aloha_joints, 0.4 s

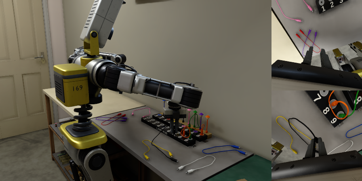R joints 73 48 -93 110 75 -84 2, 392 -201 100, -4 -6 -100, 87 -49 0, 11. L joints 98 69 -100 128 91 -87 24, 339 257 215, 0 0 -100, -56 -83 1, 25. Torso joints 472. Base. Camera -415 -1078 643, 53 81 -27, 84 -55 -1
[1.713, 1.207, -1.740, 2.236, 1.594, -1.511, 0.426, 0.22, 1.282, 0.846, -1.617, 1.913, 1.304, -1.458, 0.033, 0.10, 0.472, 0.000, 0.000, 0.000]

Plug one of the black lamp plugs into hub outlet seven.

[1.713, 1.207, -1.740, 2.236, 1.593, -1.511, 0.427, 0.22, 1.211, 0.925, -1.545, 1.982, 1.224, -1.240, 0.207, 0.00, 0.472, 0.000, 0.000, 0.000]
